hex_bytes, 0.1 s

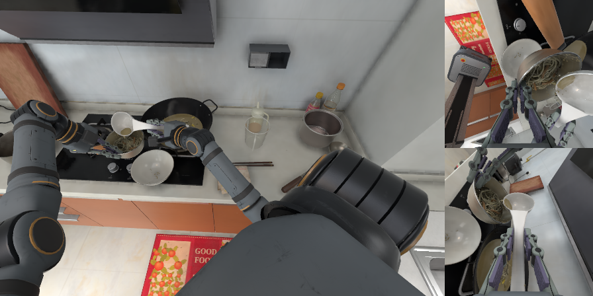R -243 467 463, -80 27 54, 6 -86 51, 20. L -366 515 381, 36 91 20, 16 -28 95, 2. Camera 1570, 0 79 62, 100 0 0

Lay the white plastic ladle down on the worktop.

8127FE7FC7E38017D3FFF800800800800800800FFF
